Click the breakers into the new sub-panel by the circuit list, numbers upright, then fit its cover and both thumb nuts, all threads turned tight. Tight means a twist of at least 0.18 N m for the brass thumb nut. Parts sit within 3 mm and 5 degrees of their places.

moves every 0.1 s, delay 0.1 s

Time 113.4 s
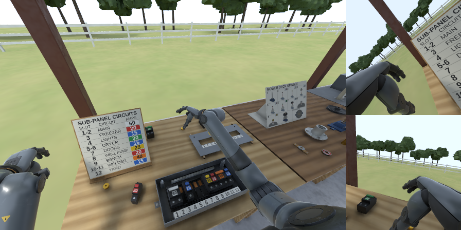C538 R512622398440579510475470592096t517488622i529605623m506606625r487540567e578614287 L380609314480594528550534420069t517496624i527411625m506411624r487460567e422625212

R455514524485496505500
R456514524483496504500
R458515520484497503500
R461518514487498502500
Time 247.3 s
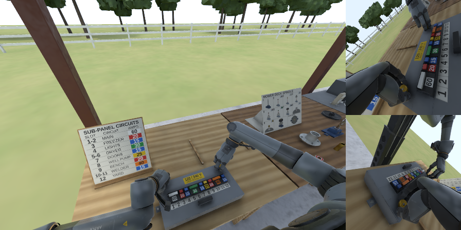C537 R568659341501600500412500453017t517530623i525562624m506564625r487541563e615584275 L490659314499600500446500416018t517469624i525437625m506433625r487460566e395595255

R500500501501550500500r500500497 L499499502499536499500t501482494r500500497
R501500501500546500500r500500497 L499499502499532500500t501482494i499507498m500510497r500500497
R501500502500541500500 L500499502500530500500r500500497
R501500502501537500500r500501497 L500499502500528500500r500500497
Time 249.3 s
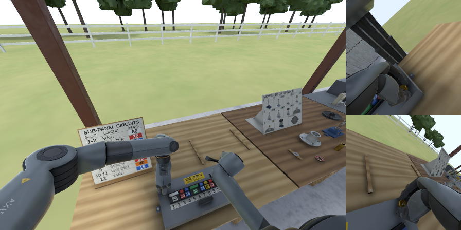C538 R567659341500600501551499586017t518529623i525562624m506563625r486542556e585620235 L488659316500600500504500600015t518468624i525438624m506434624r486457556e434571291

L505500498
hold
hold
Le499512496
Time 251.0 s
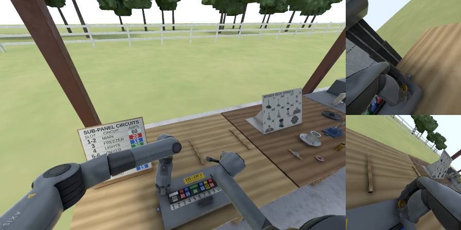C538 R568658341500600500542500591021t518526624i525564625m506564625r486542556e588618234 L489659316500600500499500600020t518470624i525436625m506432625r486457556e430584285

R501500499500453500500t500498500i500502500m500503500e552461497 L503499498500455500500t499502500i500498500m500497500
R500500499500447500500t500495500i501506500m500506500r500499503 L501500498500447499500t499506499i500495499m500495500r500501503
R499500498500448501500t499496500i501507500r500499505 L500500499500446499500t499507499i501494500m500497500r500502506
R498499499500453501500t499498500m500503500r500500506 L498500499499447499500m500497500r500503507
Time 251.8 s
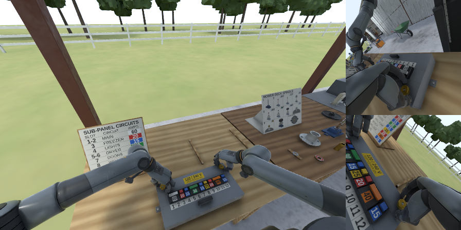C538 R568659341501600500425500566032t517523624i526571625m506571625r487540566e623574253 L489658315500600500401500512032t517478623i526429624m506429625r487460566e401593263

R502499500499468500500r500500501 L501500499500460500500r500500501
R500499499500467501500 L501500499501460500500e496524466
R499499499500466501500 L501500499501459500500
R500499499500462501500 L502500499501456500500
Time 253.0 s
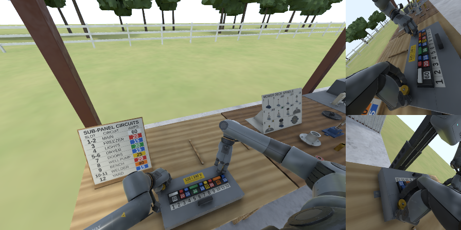C538 R568659341499600501461500408031t517523624i526571625m506571625r487540566e608585287 L490658314500600500438500422032t517477623i526430624m506429625r487460567e405613239

R500500500500488499500
hold
hold
R500502500500501499500t500503500i500497500m500497500 L500501500500501500500t500498500i500502500m500503500
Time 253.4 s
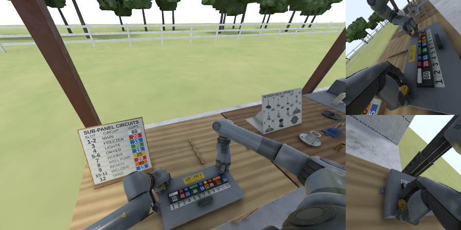C538 R568659342499600500480500402031t517523624i526571625m506571625r487540566e605586291 L490658315500600500438500422032t517477623i526430624m506429625r487460567e405613239

R500503500500502499500t500505500i500495500m500495500 L499502501t500496500i500504500m500505500
R500502500500502500500i500495500m500495500 L499502501500502500500t500496500m500505500
R500501499500503500500t500504500i499495500m500494500 L500501500500503500500t500496500i500504500m500505500
R501501500500506500500t500504500i499494500m500494500 L500500500500506500500t500496500i500504500m500505500
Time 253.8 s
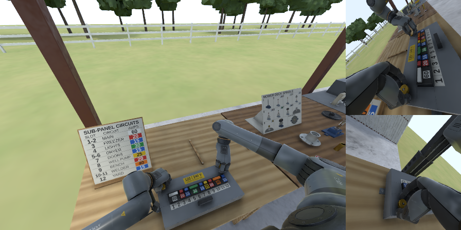C537 R568659342500600500478500403023t517527624i525567625m506566625r487540566e605586291 L490659315500600500436500423024t517474623i525433624m506434625r487460567e405612239

R501501500500513500500t500504500i499494500m500499500 L500500500500512500500i500504500m500501499
R501501500500530500500t501509498i500495499m500495498 L500501500500527500500t500501500i500504500m500500499
R500502500500546500500t504529488i499486494m500485492r500500498e518492478 L500501500500540500500t500499500i500499500m500502499
R500502500500553501500t507546474i498477489m500476486r500500497 L499500500500545500500t502480494i499509497m500513496r500500499e487461541
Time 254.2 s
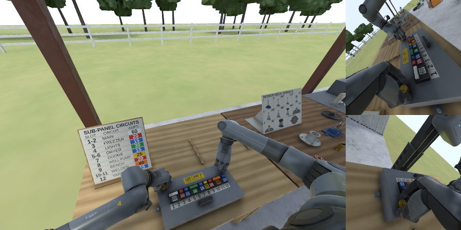C537 R568659341501600500448500415018t516529624i525563625m506564625r487540566e607586288 L490659315500600500416500445021t517473624i525437625m506434625r487460567e401607245

R500501500500555501500t509549469i498474487m500474485 L498500501499545500500t505460482i499518493m500521491r500500497
R500501500500555501500i498473488m500473486r500500497 L499500501499544500500t507450469i498525488m500527485
R500501500500553500500t510548470m500473485r500500497 L500500502500544500500r500500497
R500500500500548500500 L500499502500545500500t506452470i498524489m500527485r500500497
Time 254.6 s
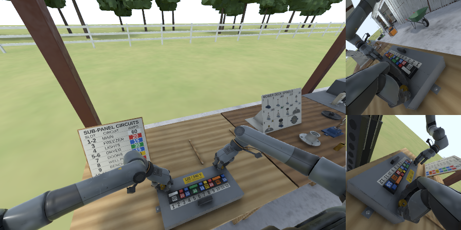C537 R568659341500600500402500478015t515532623i525562624m506564624r487541563e616581275 L489660315500600500400500508014t519468623i525440623m506436624r487460564e398592262

R500501501501543501500r500500497 L501499503499547500500m500528485r500500497
R500500501501534501500 L502500503499551500500r500500497
R500500501501526500500 L502500503500555500500
R500501502500521500500t512548470r500501498 L503500503500556501500i498523489r500499497
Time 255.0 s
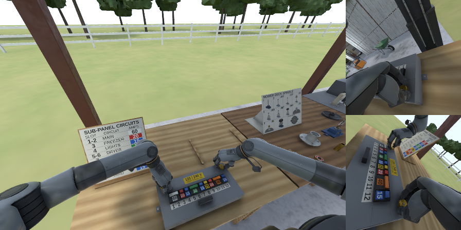C537 R568659341500600500408500539015t514531623i525562624m506563624r487541559e623573261 L488660315501600500439500579014t519468623i525440624m506436625r487460560e415587279

R501501502500519500500 L503500502500556501500
R501501502500519500500 L504500501500556501500
R500500501500519500500i498473487r500501498 L505500501500557501500t505453470r500499498e540485517
R500500501500520500500 L505500500500557501500e534477516
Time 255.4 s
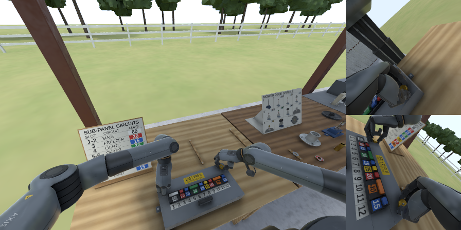C538 R568659341500600500421500561015t517531623i525562624m506562624r487542558e624570258 L488659316501600500506500600014t519468623i525440624m506436625r487459558e429584285

R501500501501520500500 L505500499500556500500e526479512
R501500501501519500500 L505500498501556500500e518484508
R501500501500519499500 L505500497501553500500
R501500500500520499500 L504500496500534501500
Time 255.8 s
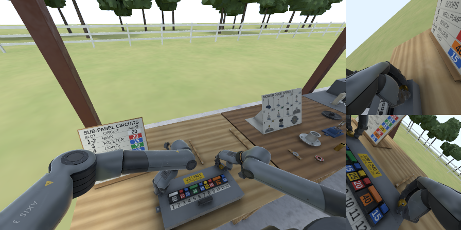C538 R568659341500600500444500583015t517531623i525562624m506562624r486542556e621581247 L489659316501600500583499556014t518468623i525440624m506436625r487458556e440575291

R501500500500520500500 L503500496500513501500
R501500500500520500500
R501500500500520499500
R501500500500520499500
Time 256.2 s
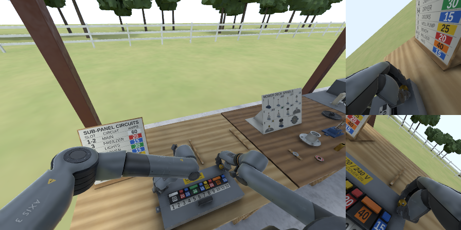C538 R567659340500600500471500596015t517531623i525562624m506562624r486542556e614595238 L489659316500600500589500547014t518468623i525440624m506436625r487458556e441574291

R501500500500519500500
R501500500500519500500
R501500500500520499500
R501500500500520499500
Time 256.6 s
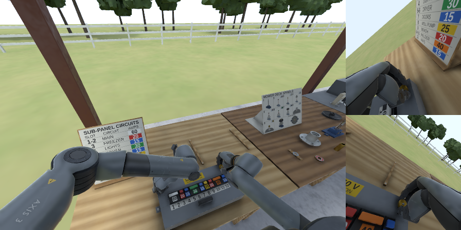C538 R567659341499600500499500600015t514531623i525562624m506563624r486542556e605605234 L489659316500600500588500547014t518468623i525440624m506436625r487458556e441574291

R502500500500520499500
R502500500500520499500
R503500500500520500500t514549469i498476488m500473485r500501500
R503500500500520500500
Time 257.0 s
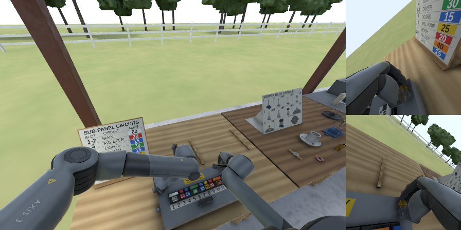C538 R567659341500600501524499597015t513530623i525561624m506563624r486542556e598611233 L489659316500600500588500547014t518468623i525440624m506436625r487458556e441574291

R502500500499521499500 Lt504453470r500499500
R502500500499520499500
R502500500500518500500
R502500499500512500500t515550469i498476489
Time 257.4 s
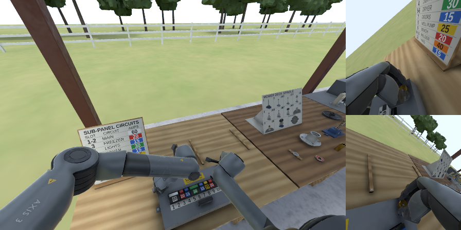C538 R567659341500600501553500585015t512530623i525560624m506563624r486543556e587619235 L489659316500600500588500547014t515469623i525441623m506436625r486457556e441574291

hold
Lt508452470i498521490
hold
Rt513542479i499482492m500479490 Lt505461480i499516493m500522489
R502499498t505515496i499494498m500492497 L503499495500499499500t501486496i500506498m500508497
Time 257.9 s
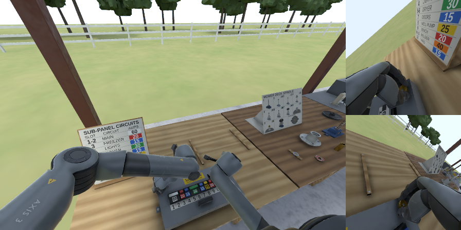C538 R567659341500600501556500583015t512530623i525560624m506563624r486543556e586620235 L489659316500600500588500547014t515469623i525441623m506436625r486457556e441574291

R502498498499499500500t500499500i500501500m500501500 L503498495500498499500t500501500i500499500m500500501
R502498498499495500500t500499500i500501500 L503498495500494500500t500501500i500499500m500499500
R502499498500489499500t500499500i500502500m500501500 L503498496500488500500t500501500i500499500m500499500
R502499498500478500500t500499500i500502500m500502500 L503499497500472500500t500501499i500499499m500498499
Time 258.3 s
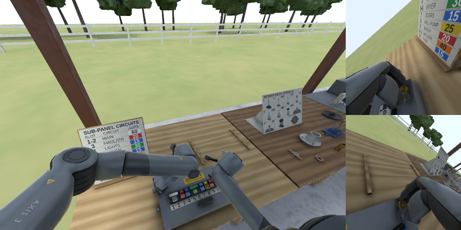C538 R567659341500600501549499587020t512527623i525563624m506565625r486543556e588618235 L489659316500600500583500555020t515472623i525438624m506434625r486457556e441575290

R501500498500468500500t501495500i500505500m500505500r500499502e536475494 L502499497500456500500t500505499i500495499m500495499r500501502
R501501498499463500500t503493500i501509500m500507500r500498505 L501500498500449500500t501507500i501491500m500493499r500501505e486510495
R500501499499465500500t504496500i501509500m500504500r500497506 L500500500500448500500t501505501i501491501m500496500r500501505
R499502500500478500500t503499500i500504500r500498507 L499500500500448499500t501502501i500495501m500499500r500501505
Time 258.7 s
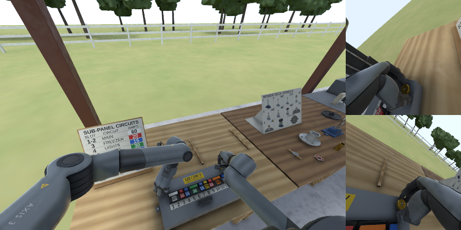C538 R567659341500600500502500600033t515521623i526571624m506571625r487541560e603606234 L489659316500600500528500596033t516478623i526429624m506428624r487458560e435579289

R499504500500491500500t502501500i500499500r500499505 L498500500500448499500t501499500i500500501m500502500r500501505e466508489
R499505499t501502500r500500504 L497500499500448499500i500502500r500501505
R500506498 L498500499500448499500t501499500m500501500
Rt502505500m500498499 L500500499499448499500e457506478
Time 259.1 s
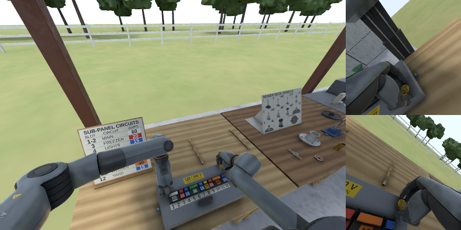C537 R568659341500600500494500600033t515521623i526571624m506571625r487540566e606604235 L489659316500600501461499592032t516477623i526429625m506430624r487459566e424582285

Rt503510499i500497500m500495499r500500498 L501500500499448500500
Rt503515497i500495499m500493498r500500497 L500501500500452500500
R500506500t502500500i500501500m500502500r500500501 L500501500500456499500
L500501500500461499500
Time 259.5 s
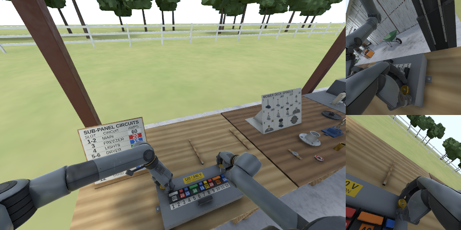C537 R568659341500600500494500600021t516529622i525568624m506566623r487540564e606604235 L489659315500600500406500534031t517477623i526429624m506430624r487459567e403584272

Rt501493502i500504501m500505501 L500501500500464500500
Rt502493502i500503501 L501500500501466500500
Rt502493502i500501501 L501500499501467500500
Ri500499500 L501500499500466499500
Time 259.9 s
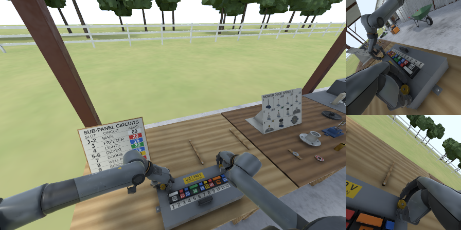C537 R567659342500600500494500600029t516526623i526572625m506571624r487540567e606604235 L489659315500600500401500489031t517477623i526429624m506430624r487459567e397585265

Rt502493501 L501500500500467499500
Rt502493501 L501500500501478500500
L501500500
hold
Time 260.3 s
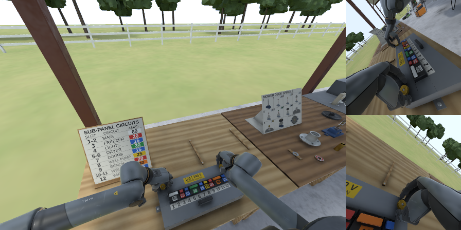C537 R568659342500600500494500600031t517523624i526570625m506571624r487540567e606604235 L489658315500600500412500452031t517477623i526429624m506430624r487459567e395594255

Rt501494501 L500501501500500500500
Rt500500501i500497500m500498500 L500501501t500498500i500502500m500502500
R500504498500501500500t499504500i500495500m500496500 L500502501500501500500t500496500i500504500m500504500
R500501498500502500500t499506500i500495500m500495500 L500502501500502500500t500496500m500505500
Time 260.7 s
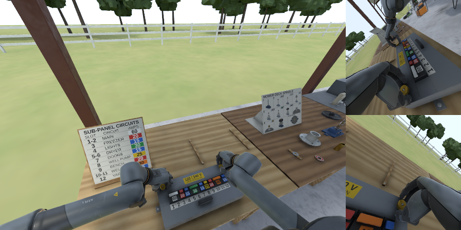C537 R567659341500600500494500600029t517523624i525568625m506569624r487540567e606604235 L489659315501600500412501453028t517476623i526431624m506431624r487459567e395594255

R501500499500502500500t500506499i499495500m500495500 L500502501t500496500i500504500m500505500
R501500500500502500500t500506500i500497500m500495500 L500501501500502501500t500496500i500504500m500505500
R500500500500502500500t500505500i500500499m500495500 L500500499500502500500i500504500m500505500
R500500500500503500500t500499500m500498500 L500500499500503500500t500501500i500504500m500499500
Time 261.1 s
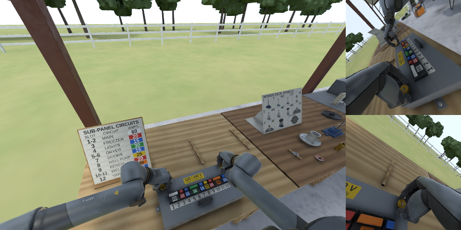C538 R567659341500600500497500600020t516528624i525565625m506564625r487540567e605605234 L489659315500600500411500455020t517473624i525436625m506436625r487459567e395594255

R500500500500506500500t502520493i499488496m500492496r500500498 L500500499500506500500i500502500m500499500
R500500500500510500500t505535485i498479494m500484492r500500497 L500501499499511500500t502480494i499509497m500511496r500500499
R500500500500514500500i498481495m500485493 L499501500499523500500t504463485i499517494m500519492r500500497
R500499500500517500500t506536482i498479492m500484492r500500497 L499500501500533500500t504466486
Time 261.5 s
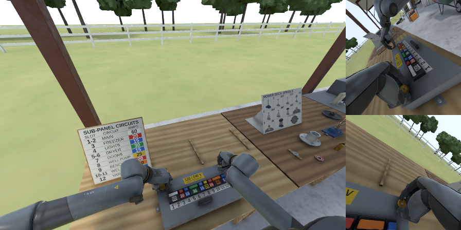C538 R567659341500600500508500600016t515530623i525564625m506561623r487540565e602607234 L489659315500600500406500467017t517471623i525438624m506436625r487459566e394591258

R500500500500518500500t507536483m500485493r500500497 L499500501500536500500t504463483i499518493m500520490r500500497
R501500500500518500500t510540479i498476490m500482491r500500497 L499500501500536500500t505459479i498520491m500522489r500500497
R501500500500519500500t512544475i498474489m500480489r500500497 L500500501500533500500t506456475i498523490m500524487
R501500499499519499500t514548470i498472487m500478487r500500497 L500500501500530500500t507452471i498525488m500527485r500500497
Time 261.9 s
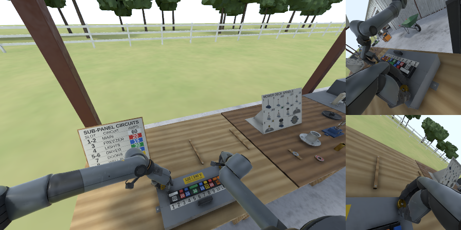C538 R567659341499600501534500594014t511531622i525563624m506561623r487540561e594614233 L489659315500600500402500519015t518469623i525438624m506437625r487459562e399581270

R501499499499519499500t516547470 L501500501500525500500r500500497
R501499499500518500500r500501498 L501500501500521501500
R497499501500517501500t518542473i498469485m500489494r500501498e483510509 L501500501500519501500t507452470r500499497
R494502501499517501500t513535477i497470486m500486494 L502500501500519500500
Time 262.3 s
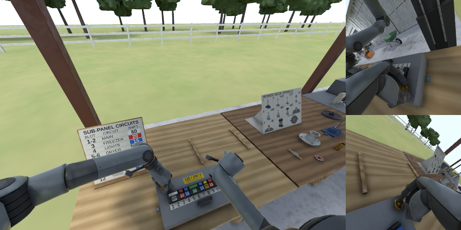C537 R569658341501600501562499579000t513546617i525560624m506552618r487541558e583620237 L488659315500600500416500555015t518470623i525439624m506438624r487459558e407582277

R491502501500517501500t511533478r500501499 L502500501500519500500
R490503501500517501500i498473487m500483491 L501500501500519500500r500499499
R490503501500517501500t511534477i498472486m500480489r500502499 L502500501500519500500
R490503502500516501500i498471486 L502500501500519500500
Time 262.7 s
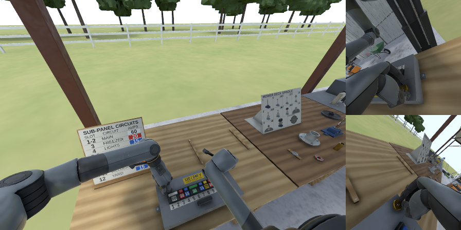C537 R569658341501600501579499562000t513549617i524558624m506554621r487542557e578624239 L488660315500600500432500574015t518469623i525439624m506437624r487458557e412582280

R489502502499509501500m500479488 L502500501500519500500
Rt511532477m500477488 L502500501500519499500
R489502502500498502500t511532476i498472486m500477487 L502500501500519499500
L502500500500519500500
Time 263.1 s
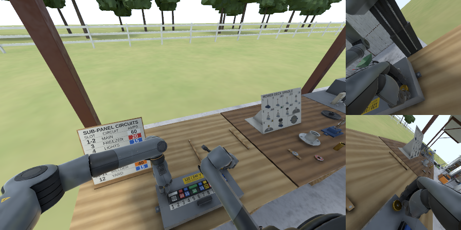C537 R569658340502600500586498551000t513550617i524556624m506555622r486543556e572626242 L487659315500600500456500590015t518469623i525439624m506437624r486458556e418582283

Rt511533476m500476486 L502500500500519500500e518495509
Ri498471485 L502500500500519500500
R489503502 L502500500500520500500
Rt511533475m500475486 L502500500500519500500
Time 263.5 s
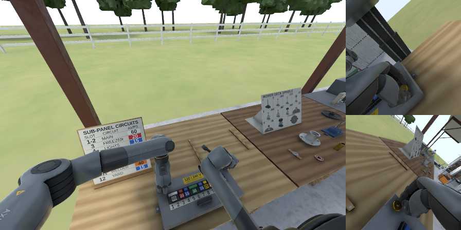C537 R569658340502600500586498551000t513551618i524555625m506555623r486543556e572626242 L487659316500600500486500599015t518469623i525439624m506438624r486458556e426580287

R489503502i498471484 L502500500500519500500
L502500500500519499500
Rt511534475 L502500500500519499500t505452470
L502500500501519500500
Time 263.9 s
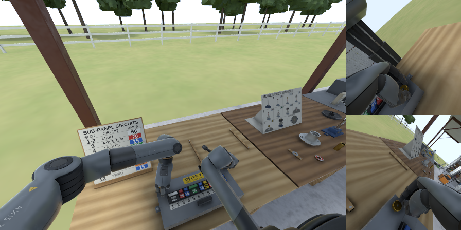C537 R570658340502600500586498551000t513551618i524555625m506555623r486543556e572626242 L488659316500600499514500599015t518469623i525438624m506437624r486458556e432579289

L502500499501520500500
Rt511534474i498470484m500474485 L502500499500520500500e512495504
Re501500502 L502500499500519500500
L502500499500518500500
